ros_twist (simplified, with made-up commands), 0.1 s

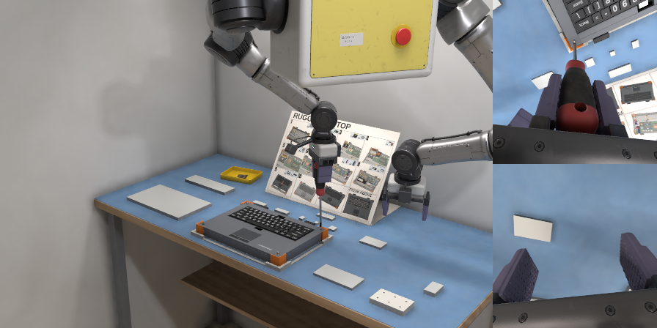R 172 -282 120, 14 -11 -98, -62 -79 0, 94. L 303 -88 203, 0 0 -100, 100 -10 0, 31. Base. Camera -1161 608 829, 89 -29 -34, -31 -95 -1

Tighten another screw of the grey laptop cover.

right_twist: {linear: {x: 0.000, y: 0.000, z: 0.000}, angular: {x: 0.00, y: 0.00, z: 0.00}}
right_gripper: {position: 0.094}
left_twist: {linear: {x: -0.003, y: -0.004, z: 0.010}, angular: {x: -0.04, y: 0.04, z: 2.18}}
left_gripper: {position: 0.022}
cmd_vel: {linear: {x: 0.000, y: 0.000}, angular: {z: 0.00}}
